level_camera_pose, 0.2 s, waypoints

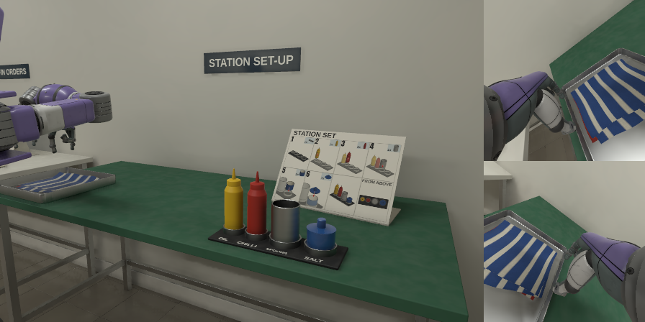R -704 215 1332, 0 100 1, 46 -1 89, 40, tips 15 9 124, 15 85 125, 6 43 74, -10 40 66. L -928 216 1448, 1 100 0, -47 1 -88, 39, tips 15 -10 125, 15 -84 126, 7 -43 74, -10 -40 66. Base. Camera 402, 0 19 98, 100 0 0
R324554583500600501546499589040t500500500i500500500m500500500r500500500 L268554612501600500453501412039t500500500i500500500m500500500r500500500 B500500500

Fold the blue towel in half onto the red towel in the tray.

R322550576500600499547501588039t501500500 L264550606500600500454500411039r500500499
